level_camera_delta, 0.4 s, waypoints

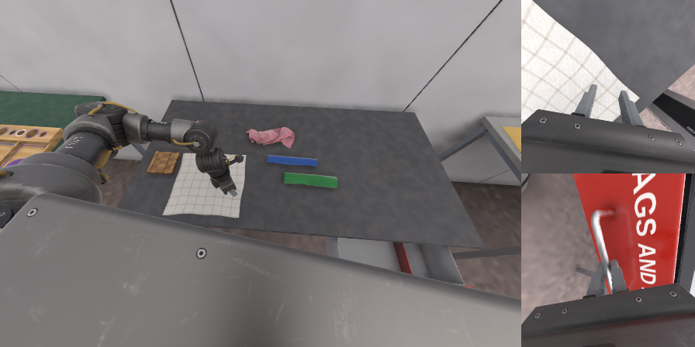R 526 838 -76, 4 64 77, 4 -77 64, 12. L -117 651 301, 17 99 -2, 44 -9 -89, 40. Base. Head 12 60. Camera 1523, 0 87 50, 100 0 0

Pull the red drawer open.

R499498453499500500488 L500500500 B500500500
